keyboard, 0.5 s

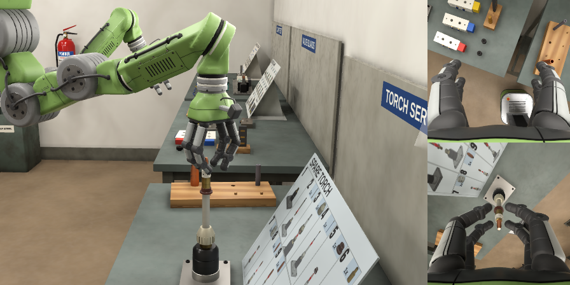R -2 307 968, 0 100 0, -82 0 -57, 21, tips 18 -18 147, 18 19 147, -18 19 146, -18 -19 146. L -189 268 1747, 44 89 14, 30 0 -95, 126, tips 18 74 147, 18 -74 147, -18 -74 147, -18 74 147. Base. Camera 1363, 0 26 97, 100 -1 0

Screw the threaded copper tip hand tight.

R> d5 w8 q34
